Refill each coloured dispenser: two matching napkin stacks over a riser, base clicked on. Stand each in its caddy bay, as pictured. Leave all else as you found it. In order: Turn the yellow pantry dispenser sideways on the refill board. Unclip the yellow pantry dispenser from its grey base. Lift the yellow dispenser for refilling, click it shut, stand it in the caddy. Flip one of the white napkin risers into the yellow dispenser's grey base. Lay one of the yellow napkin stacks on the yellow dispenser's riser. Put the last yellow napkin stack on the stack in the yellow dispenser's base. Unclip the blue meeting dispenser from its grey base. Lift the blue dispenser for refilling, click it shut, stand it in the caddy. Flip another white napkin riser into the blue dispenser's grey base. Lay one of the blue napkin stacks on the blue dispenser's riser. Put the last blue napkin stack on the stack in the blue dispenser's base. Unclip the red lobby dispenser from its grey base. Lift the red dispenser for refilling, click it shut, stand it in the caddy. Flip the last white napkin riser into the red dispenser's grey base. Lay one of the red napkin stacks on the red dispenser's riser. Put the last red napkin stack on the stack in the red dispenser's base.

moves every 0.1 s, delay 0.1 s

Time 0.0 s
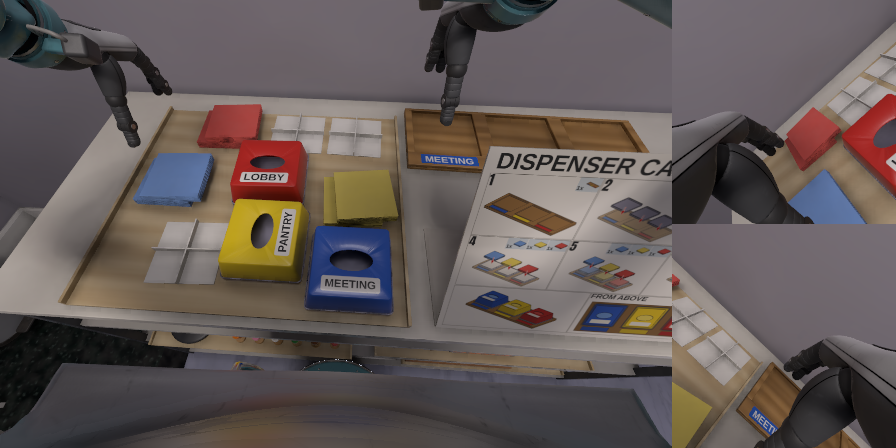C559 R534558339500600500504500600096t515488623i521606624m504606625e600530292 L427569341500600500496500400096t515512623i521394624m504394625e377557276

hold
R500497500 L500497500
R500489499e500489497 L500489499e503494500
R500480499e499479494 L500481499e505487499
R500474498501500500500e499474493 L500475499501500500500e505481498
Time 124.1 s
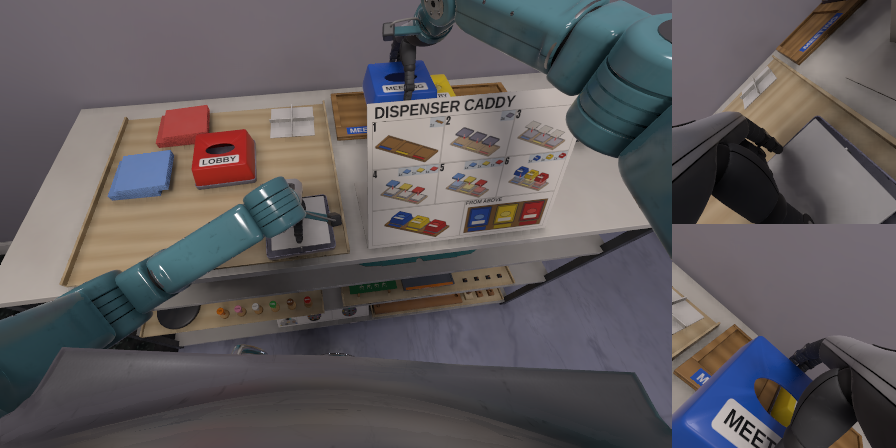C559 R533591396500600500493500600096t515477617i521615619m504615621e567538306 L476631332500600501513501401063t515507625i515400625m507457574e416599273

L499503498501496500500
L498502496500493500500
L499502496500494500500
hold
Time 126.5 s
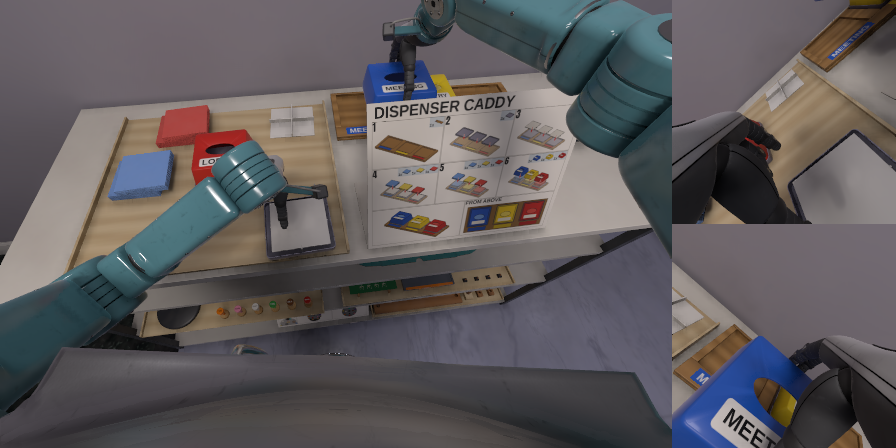C559 R533591396500600500493500600096t516477617i521615619m504615621e567538306 L465614335500600501520501402072t515512623i515394624m507457574e411594277

L447498519499500500500
L448500519
L448500519499501500500
L448500519e468481489
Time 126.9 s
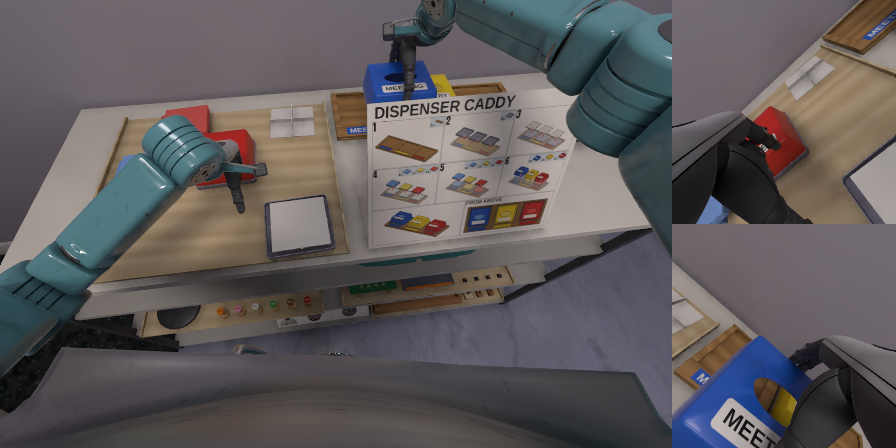C559 R533591396500600500493500600096t516477617i521615619m504615621e567538306 L442613343500600499519499402072t515512623i515394624m507457574e396589272

L447500519
L447500519499500500500
L448500519
L448499519
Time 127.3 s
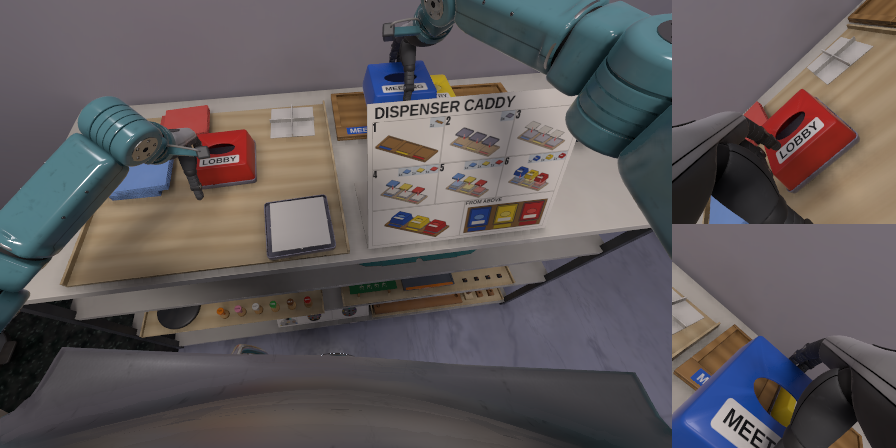C559 R533591396500600500493500600096t516477617i521615619m504615621e567538306 L420614351500600498519498402072t515512623i515394624m507457574e385581268

L448500519500500500500
L447500519
L448500519500501500500
L448500518499501500500
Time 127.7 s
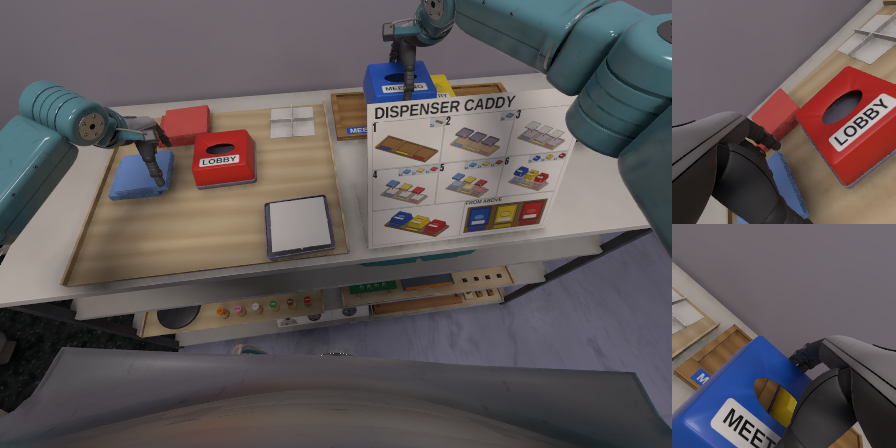C559 R533591396500600500493500600096t516477617i521615619m504615621e567538306 L398614360500600497518497402072t515512623i515394624m507457574e381575268

L449501518
L458512515500500500500
L469522512500500500500
L484519506
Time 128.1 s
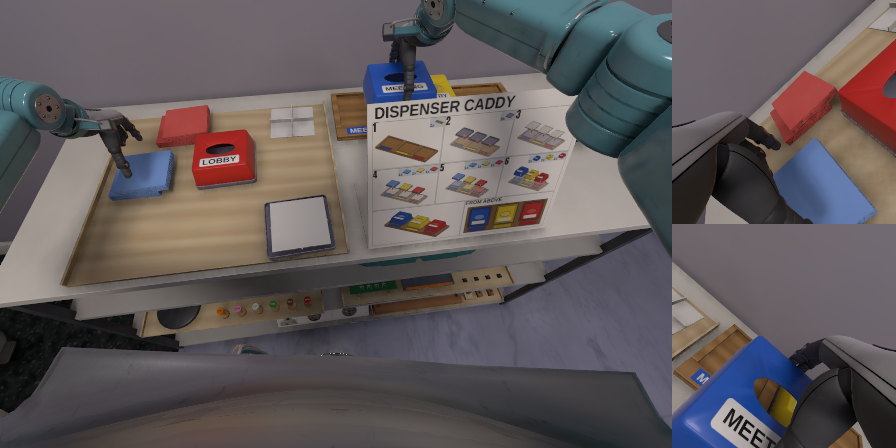C559 R533591396500600500493500600096t516477617i521615619m504615621e567538306 L381617366501600496517496402072t515512623i515394624m507457574e381573271

hold
L500501500
L500500500
hold
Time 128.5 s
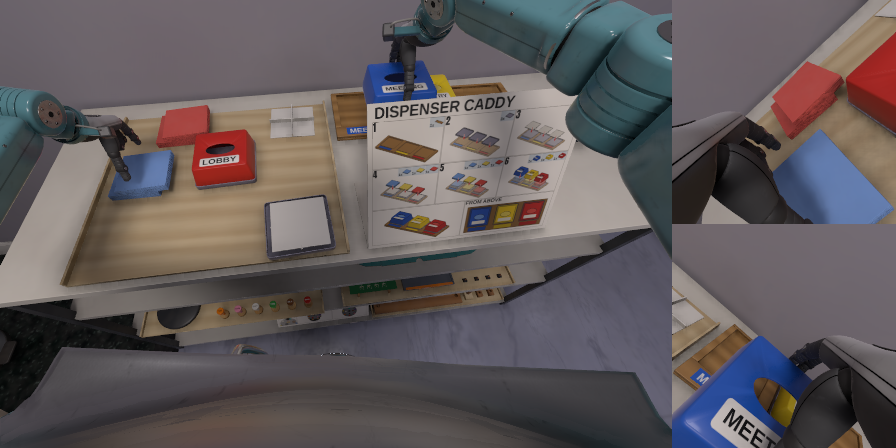C559 R533591396500600500493500600096t516477617i521615619m504615621e567538306 L378620367501600496517496402072t515512623i515394624m507457574e382573273

hold
Lt500501500i500499500m500500501
Lt500506497i501492496m499495512
Lt500515492i504484491m497473535
Lt502519487i505482488m497436537
Lt499517487i505484487m499423519
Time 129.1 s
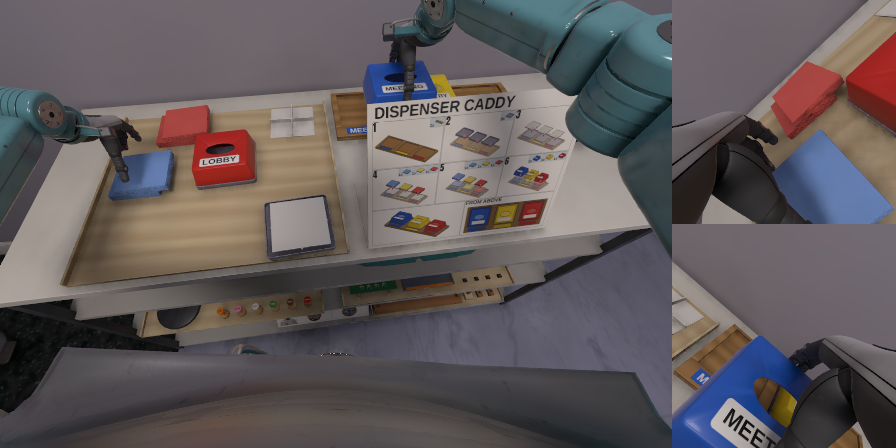C559 R533591396500600500493500600096t516477617i521615619m504615621e567538306 L378620367501600496517496402096t516527615i519380615m504429610e382573273

Lt500510491m501445500
Lt497504496m501475494
Lt499501498m500490495
Lt500501499
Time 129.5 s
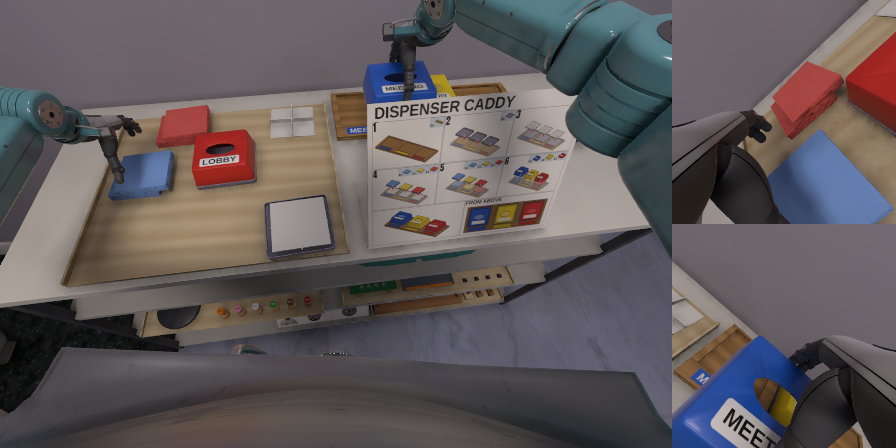C559 R533591396500600500493500600096t516477617i521615619m504615621e567538306 L378620367501600496517496402096t514536607i522371607m504373610e382573273

L500508499t501496504i500505504m500503504
L501521499m500504504
L501529499i500504504m500505504
L501526499t501497503i500503503m500504503
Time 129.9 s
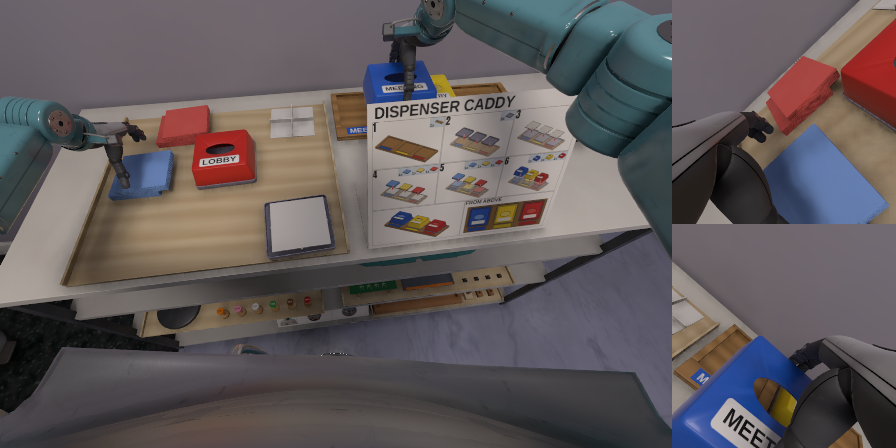C559 R533591396500600500493500600096t516477617i521615619m504615621e567538306 L378627366501600496517496402096t515532610i521375611m504375613e384576272

L500518499t500497502i500503503
L500509499t500496502
L500502500t500499500
Li500501501
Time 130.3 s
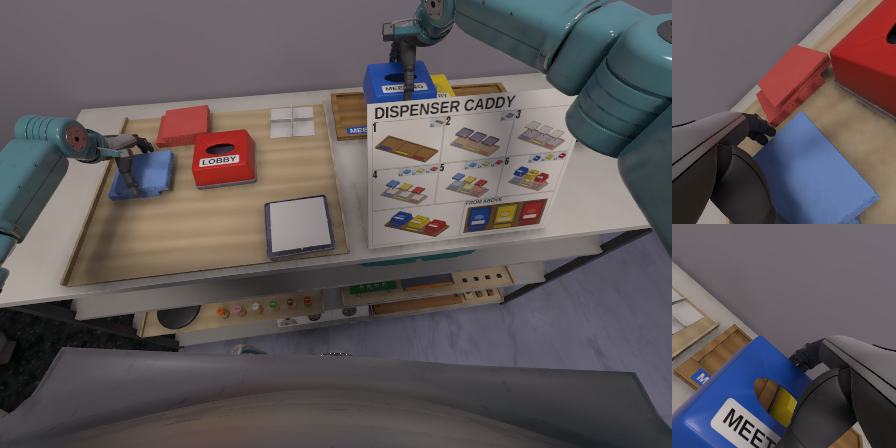C559 R533591396500600500493500600096t516477617i521615619m504615621e567538306 L378632366501600496517496402096t515529612i521378614m504378615e385577272

Lt500502499i500501501
Lt500501500i500502502m500502502
Lt500497502i500506504m500505504
Li500506504
Lt500496502i500506504m500506503
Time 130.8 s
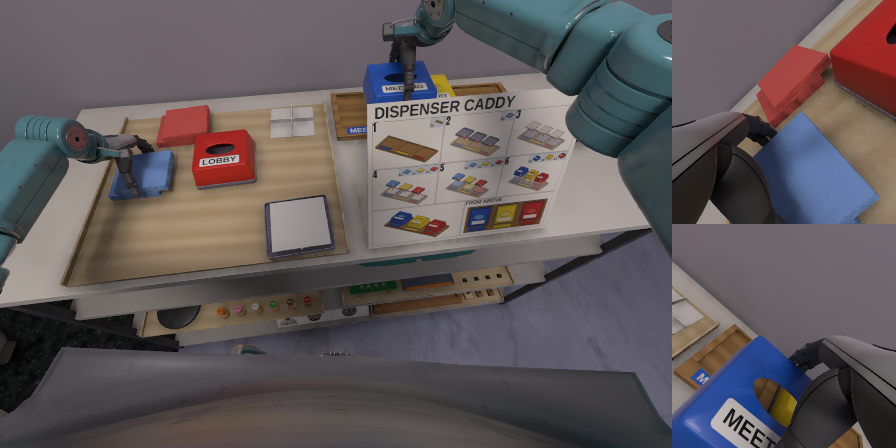C559 R533591396500600500493500600096t516477617i521615619m504615621e567538306 L379632366501600496517496402096t515528614i521383618m504382619e385577272

Li500506503m500505503
Lt500499501i500506503m500505503
Lt500499501i500505503m500504503
Lt500497502m500505503
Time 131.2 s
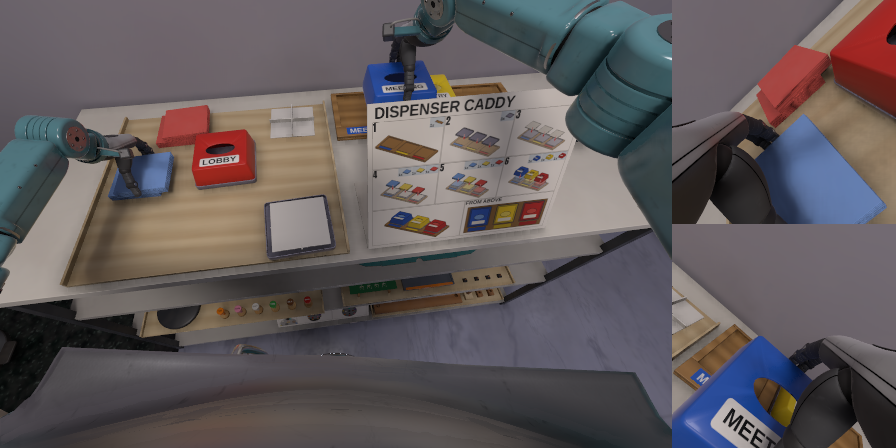C559 R533591396500600500493500600096t516477617i521615619m504615621e567538306 L378632366501600496517496402096t515525616i521390621m504388622e385577272

Rt498503501 Lt500496503i500504503m500505503
Lt500496503i500502501m500505502
Lt500501499i500501500m500505501
Lt500497501i500504502m500501500
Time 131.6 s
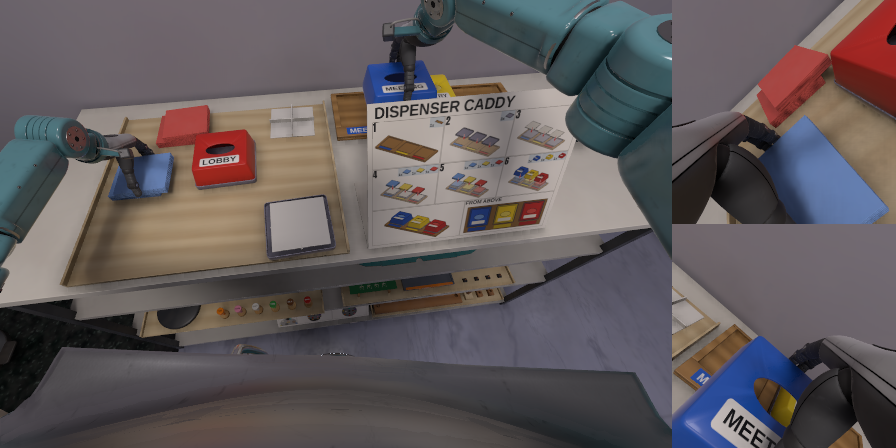C559 R533591396500600500493500600096t515477617i521615619m504615621e567538306 L378632366501600496517496402096t515523618i521391622m504392625e385577272

Lt500493502i500506502m500502500
Lt500491503i500506502
Lt500493502
Li500507502m500503500
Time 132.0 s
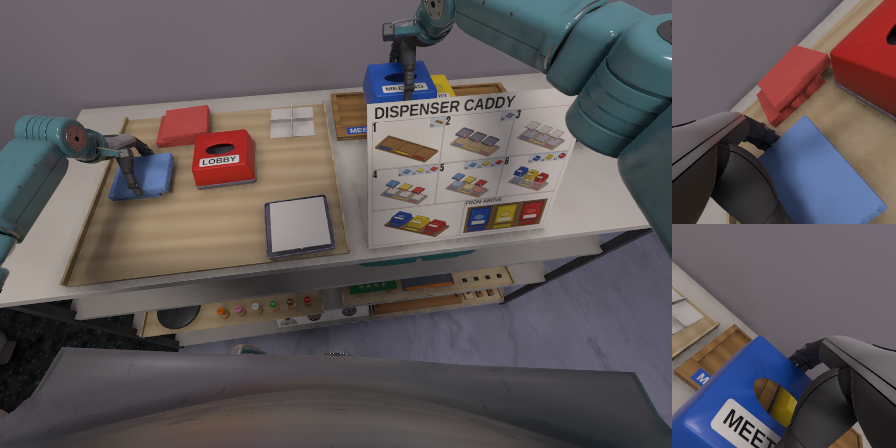C559 R533591396500600500493500600096t515477617i521615619m504615621e567538306 L378632366501600496517496402096t516519619i521391623m504392624e385577272

Lt499496501
Lt499497501
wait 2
L502480499
L506461498
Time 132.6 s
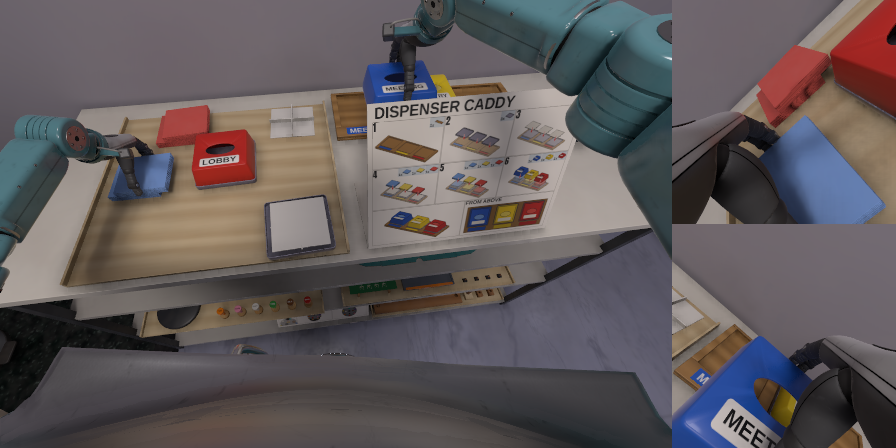C559 R533591396500600500493500600096t515477617i521615619m504615621e567538306 L379629366501600496517496402096t515519619i522393623m504393624e384577272

L516455494
L528464490
Rt500503501 L539478486
L546490484e498503494
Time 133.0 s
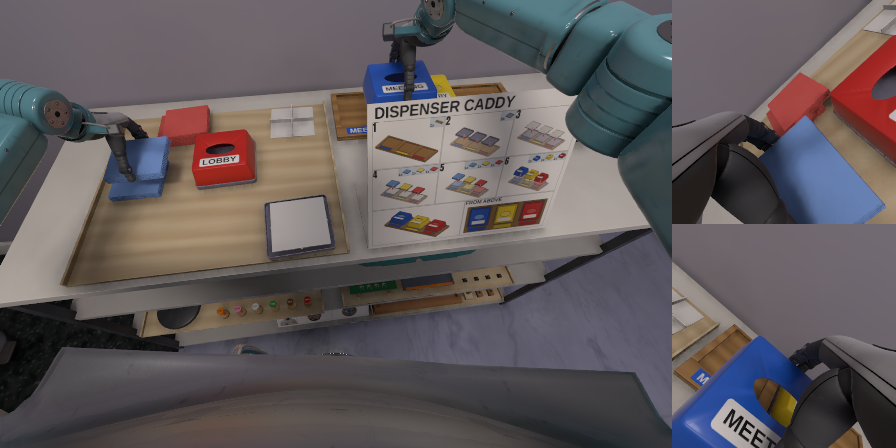C559 R533591396500600500493500600096t515477617i521615619m504615621e567538306 L390614362500600497518497402096t515519619i522393623m504393624e381574269

L550498483
L551500482
L551500482
L550500483
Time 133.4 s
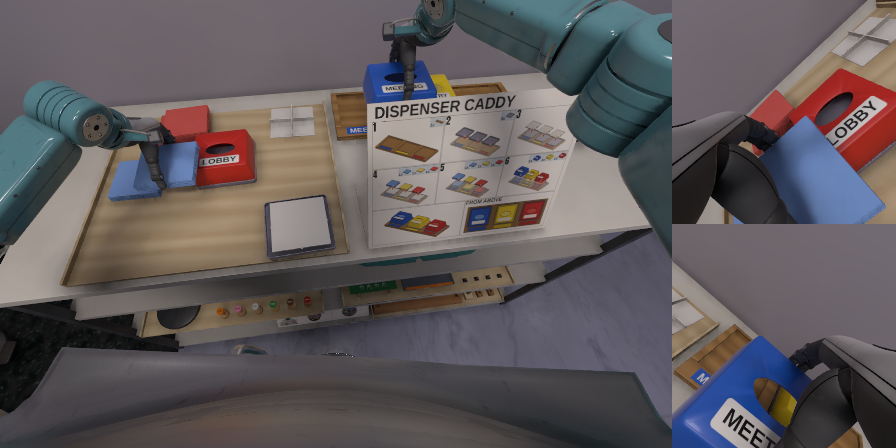C559 R533591396500600500493500600096t516477617i521615619m504615621e567538306 L411613355500600497518497402096t515519619i522393623m504393624e383578268

L550500483
L550500482
L550500482
L550500483
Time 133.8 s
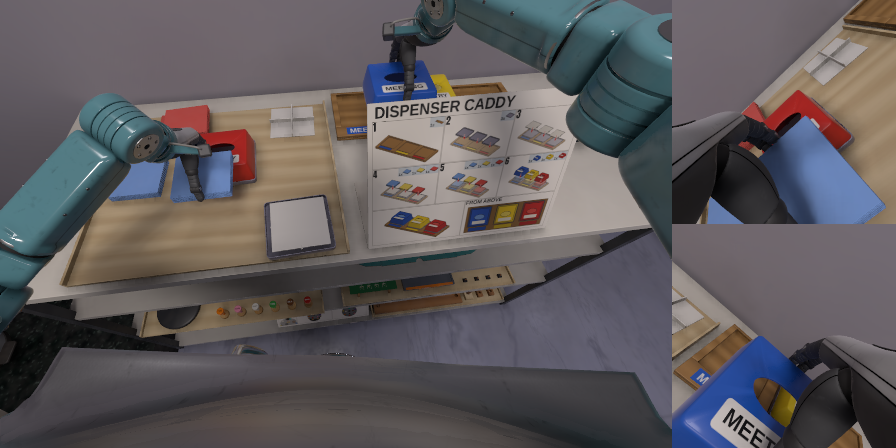C559 R533591396500600500493500600096t516477617i521615619m504615621e567538306 L432613347501600496518496402096t515519619i522393623m504393624e390584271

L550500483
L550500483
L551500482e531511514
L551500482499500500500
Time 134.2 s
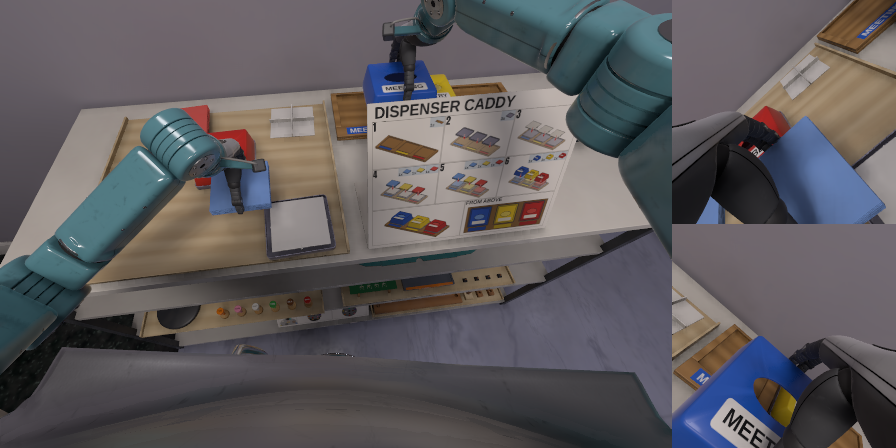C559 R533591396500600500493500600096t516477617i521615619m504615621e567538306 L451613340501600496518496402096t515519619i522393623m504393624e399589275

L550500483t501498501i499504502m500503501
L547504483
L537517487
L525528491
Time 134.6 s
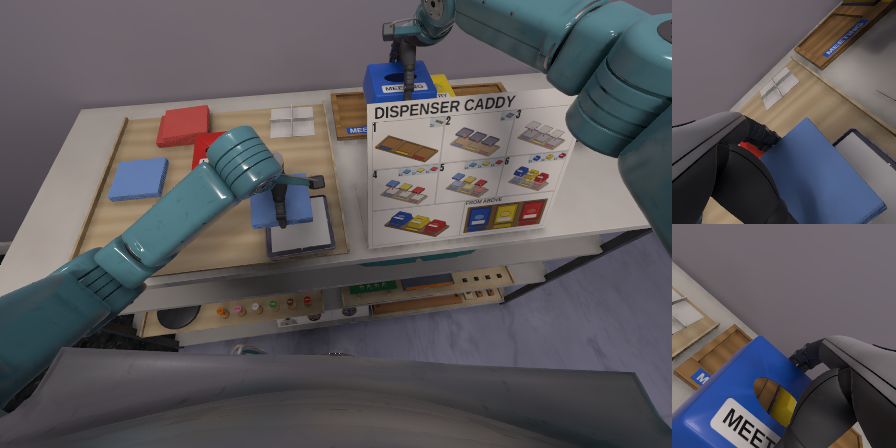C559 R533591396500600500493500600096t516477617i521615619m504615621e567538306 L473616333500600496518496402096t516520619i521392623m504394625e417595279

L513521495
L504508498
Lt498497501m500501501
hold
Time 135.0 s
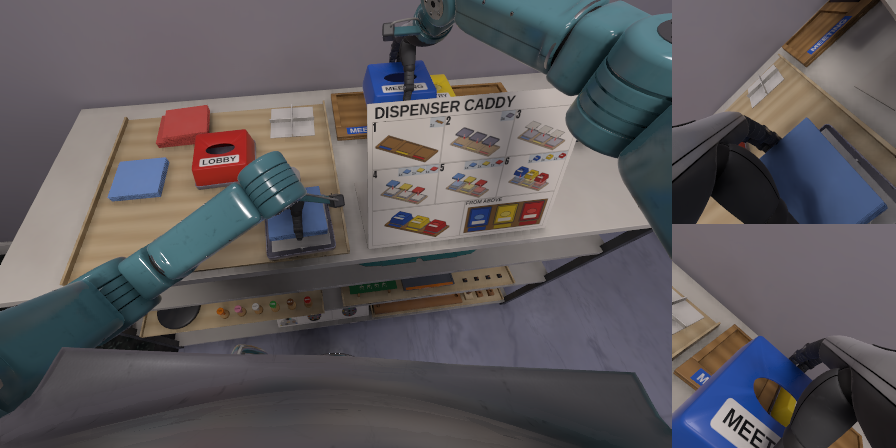C559 R533591396500600500493500600096t516477617i521615619m504615621e567538306 L476622331500600496518496402096t516521619i521392623m504394625e419597277

hold
L500514502501500499500
L500527503501501499500
L499526501e494503493
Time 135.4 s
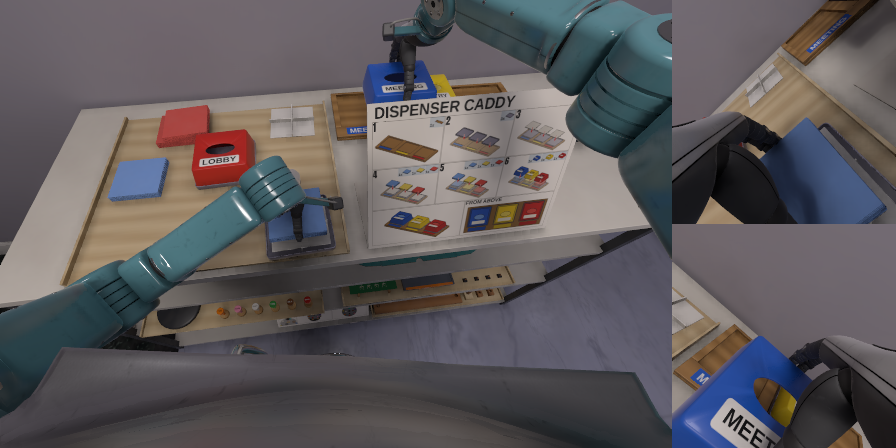C559 R533591396500600500493500600096t516477617i521615619m504615621e567538306 L476627332501600496517496402096t515521619i521392623m504394626e418598275

L499516500
L500508500
hold
Rt498503501
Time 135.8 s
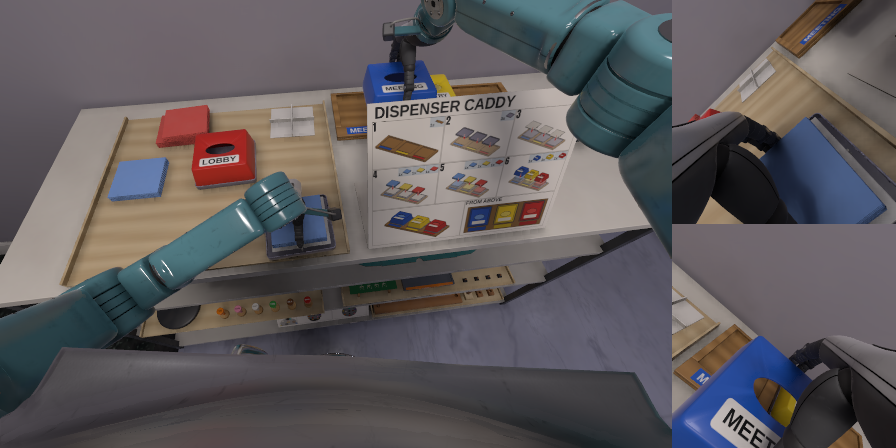C559 R533591396500600500493500600096t516477617i521615619m504615621e567538306 L476631332501600497517497401096t515521619i521392623m504394626e417598274

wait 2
Lt500498501i500503501m500501500
Lt501500500i500501500m501500500
Lt500501499i500499499m500499499
Lt500502499i500498499m500498499
Lt500502499i500497499m500497499
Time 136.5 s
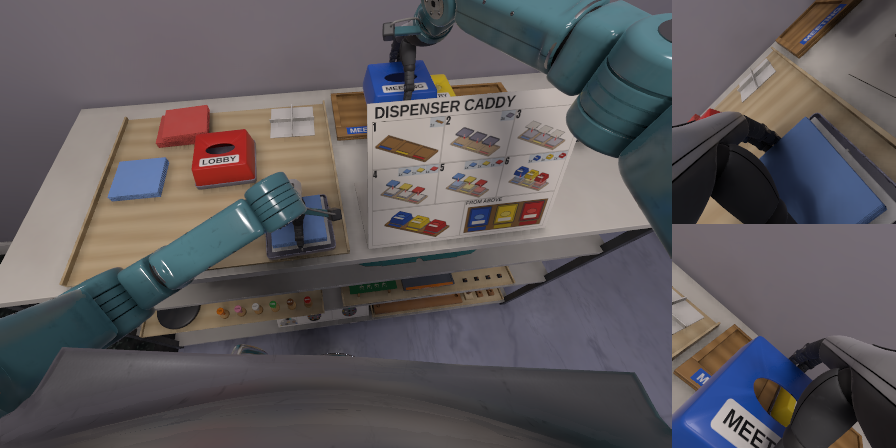C559 R533591396500600500493500600096t515477617i521615619m504615621e567538306 L476632332501600497517496401096t515522618i521392623m504393625e417598274

Lt500503498i500497498m500497498
Lt502507495i500490493m500487491
Lt498507495i500489492m500487491
Lt500503497m500490494
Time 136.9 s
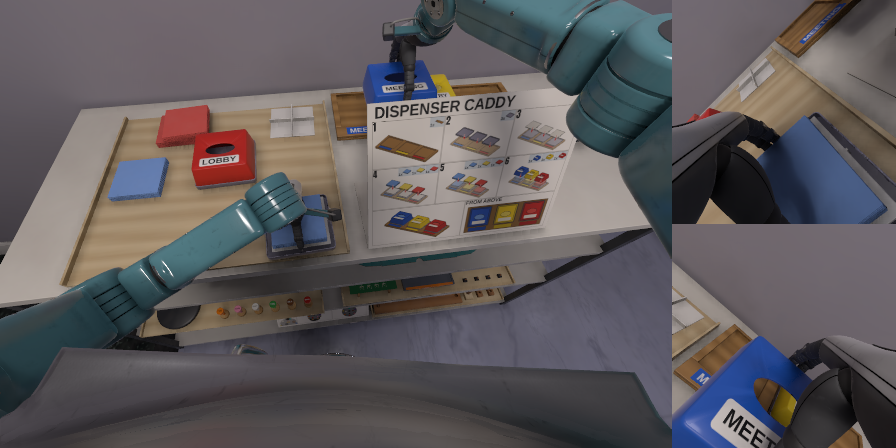C559 R533591396500600500493500600096t515477617i521615619m504615621e567538306 L476632332501600496517496401096t516528614i521384618m504384619e417598274

Lt500499500
hold
hold
L500481500
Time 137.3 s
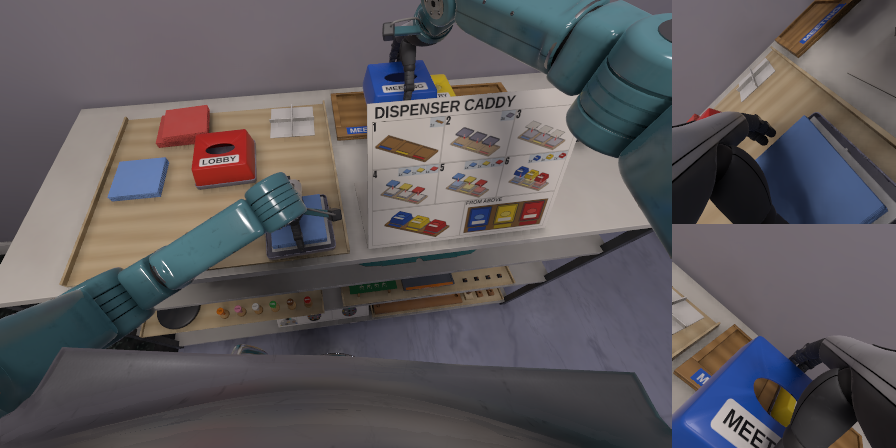C559 R533591396500600500493500600096t515477617i521615619m504615621e567538306 L476632332501600496517496401096t515529613i521378614m504378615e417598274

L498463501
L492456503
L483461505
L469476510
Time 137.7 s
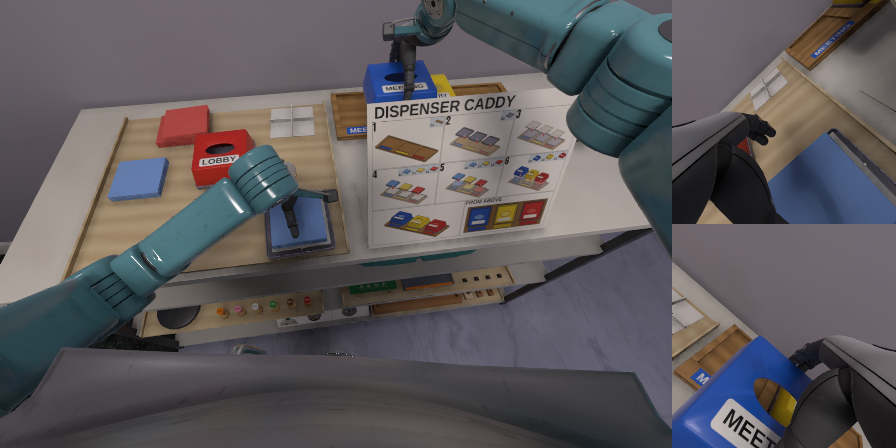C559 R533591396500600500493500600096t515477617i521615619m504615621e567538306 L473615333502600497517497401096t515528613i521378614m504378615e416595279

L456492514e466488496
L449499516500501500500e460486490
L448500516e461486487
L449500515
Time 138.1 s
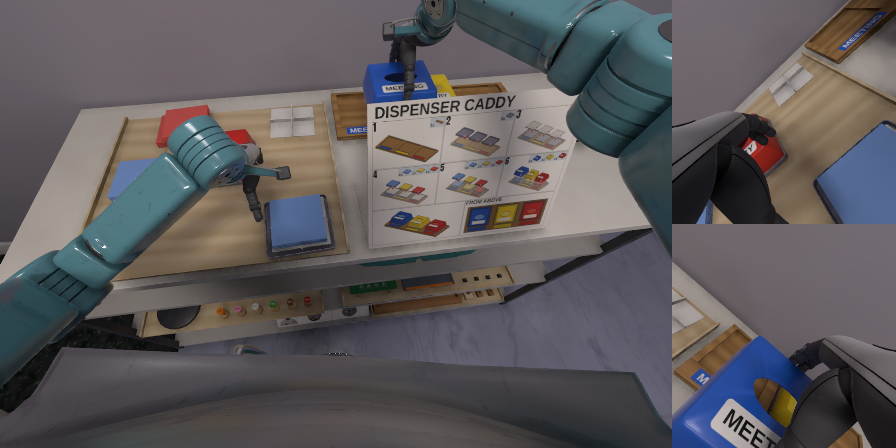C559 R533591396500600500493500600096t515477617i521615619m504615621e567538306 L453613340502600496516496401096t515528613i521378614m504378615e401590275

L449500516500501501500
L449500516
L449500516
L449500516
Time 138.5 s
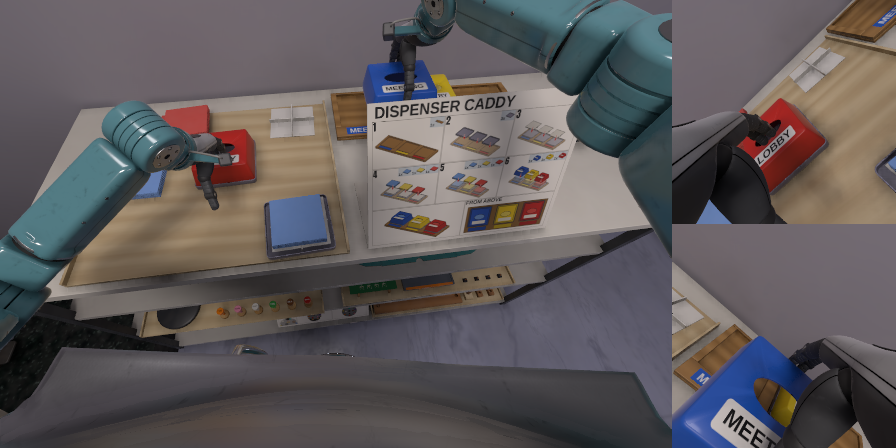C559 R533591396500600500493500600096t515477617i521615619m504615621e567538306 L431613347501600496515496401096t515528614i521378614m504378615e388583270

Rt500503501 L449500516500501500500
L449500516
L449500516
L449500516
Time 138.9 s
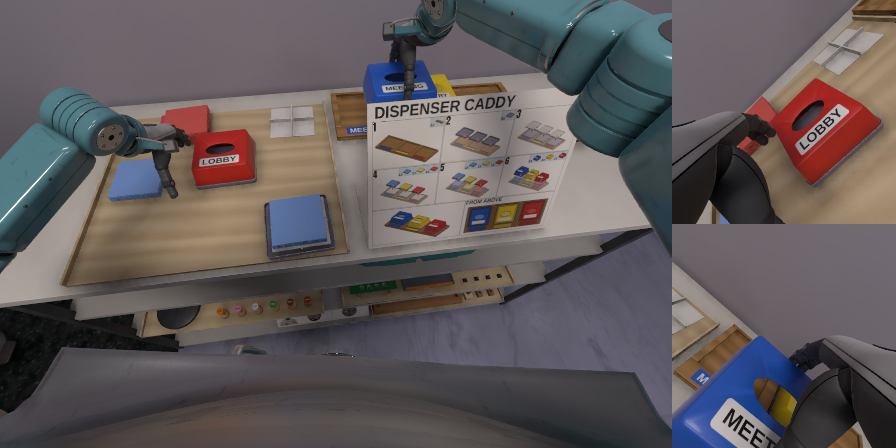C559 R533591396500600500493500600096t516477617i521615619m504615621e567538306 L412613353501600496514496401096t515528614i521378614m504378615e382578267

L449499516
L450500516501501500500
L449500516
L450503516500501501500
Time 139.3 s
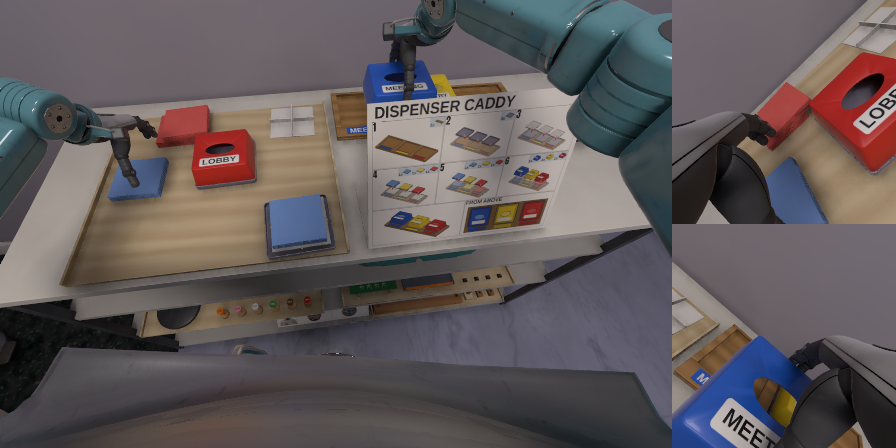C559 R533591396500600500493500600096t516477617i521615619m504615621e567538306 L388613361501600496513496401096t515528614i521378614m504378615e378572267

L454509514
L467523510
L481534506
L492526503
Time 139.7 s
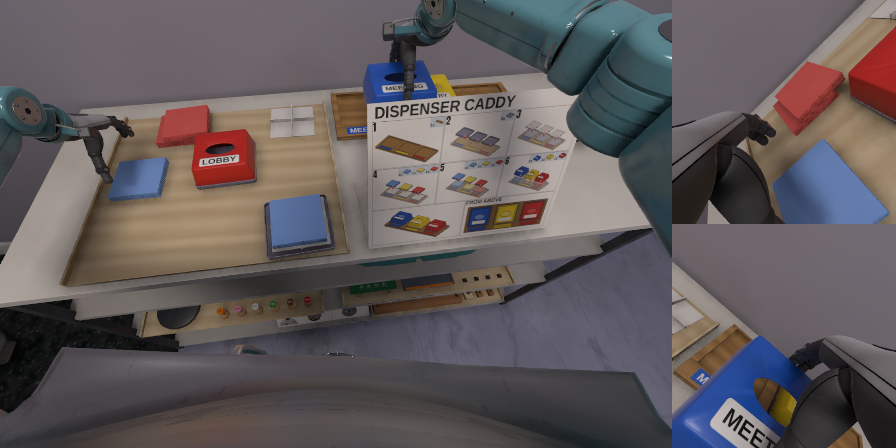C559 R533591396500600500493500600096t516477617i521615619m504615621e567538306 L373622365501600496512496401096t515528614i521378614m504378615e381572272

hold
hold
L501500499
hold
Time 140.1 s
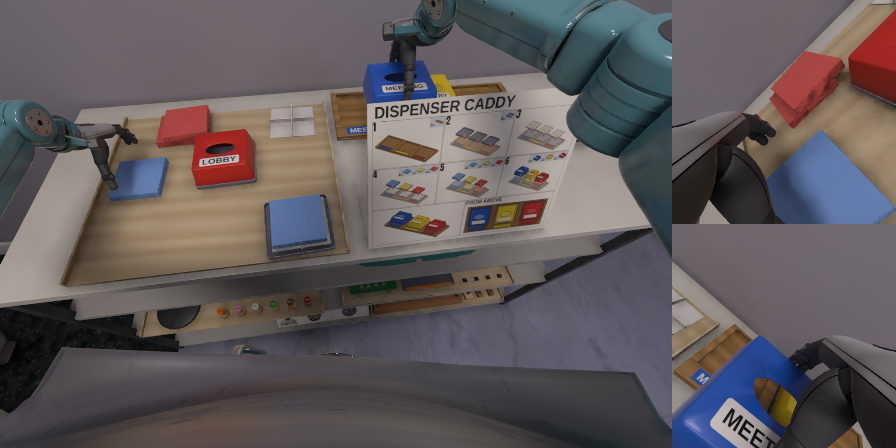C559 R533591396500600500493500600096t516477617i521615619m504615621e567538306 L372624365500600496512496401096t515528614i521378614m504378615e382573272

L501508499
L501521498
L502529498500499500500
L501527499
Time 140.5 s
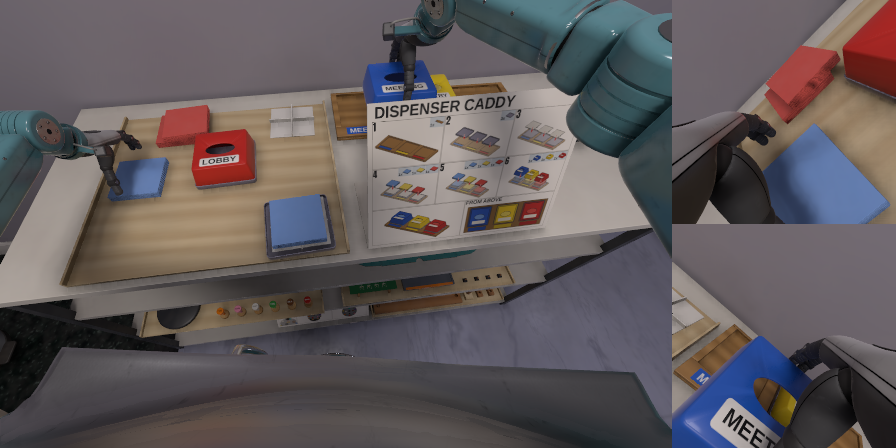C559 R533591396500600500493500600096t516477617i521615619m504615621e567538306 L373632365500600496513496401096t515528614i521378614m504378615e383576272

L500519500
hold
Rt498503501
hold
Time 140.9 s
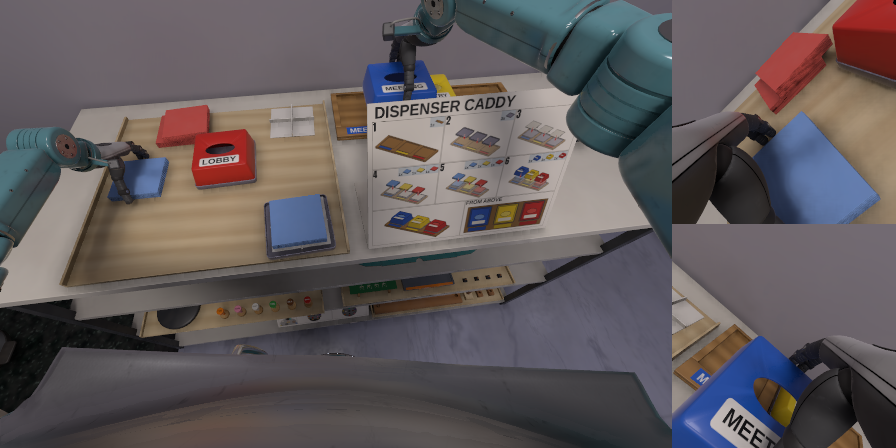C559 R533591396500600500493500600096t516477617i521615619m504615621e567538306 L373636365500600496513496401096t515528614i521378614m504378615e385577272

hold
Lt500497502i500503502m500503502
Lt500495504i500505504m500505504
Lt500495503i500505504m500505504
Li500505504m500505504
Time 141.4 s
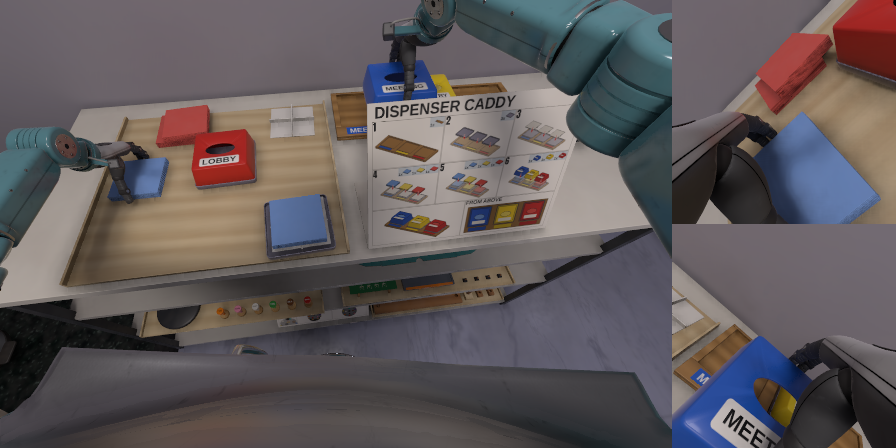C559 R533591396500600500493500600096t515477617i521615619m504615621e567538306 L373636365500600496513496401096t515524617i521382617m504382619e385577272

Li500506504m500506504
Lt500499501i500507504m500506503
Lt500498501i500508504m500507503
Lt500497502i500507504m500506503
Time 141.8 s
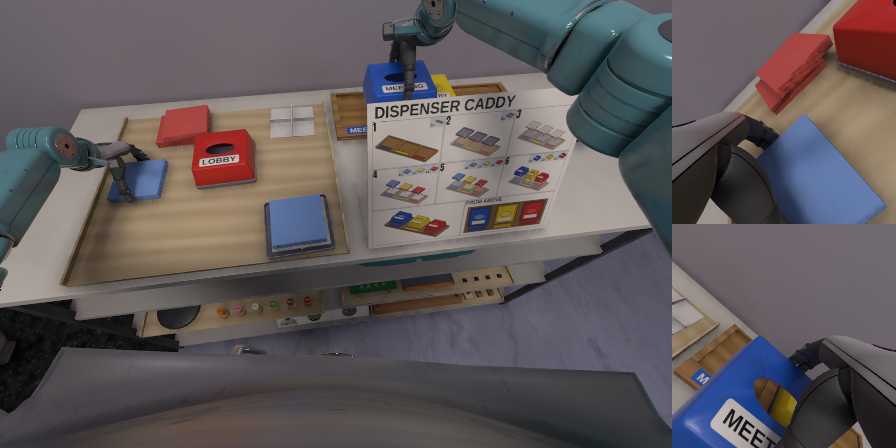C559 R533591396500600500493500600096t515477617i521615619m504615621e567538306 L373636365500600496513496401096t515522618i521389622m504390623e385577272

Lt500501499i500502500m500505502
L500501499t500499500i500504501m500500499
Lt500494502i500505502m500500499
Lt500490504i500506502m500501500
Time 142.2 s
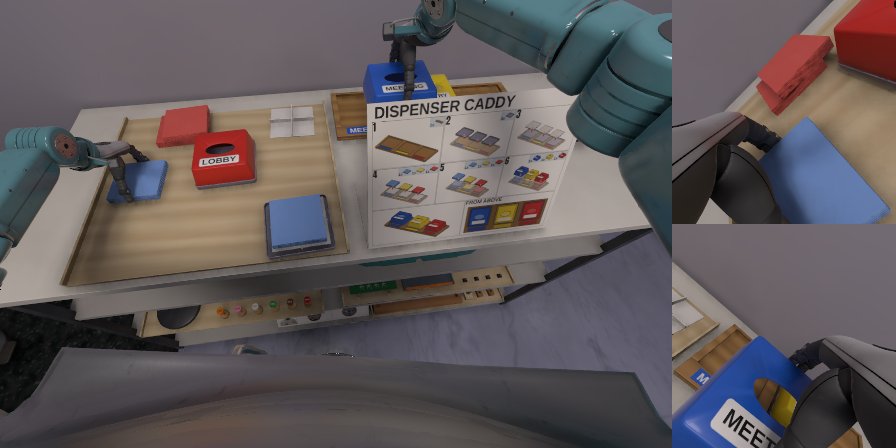C559 R533591396500600500493500600096t515477617i521615619m504615621e567538306 L373636365500600497513497401096t515522617i521391623m504392624e385577272

hold
Lt500494502
hold
hold
L501481500
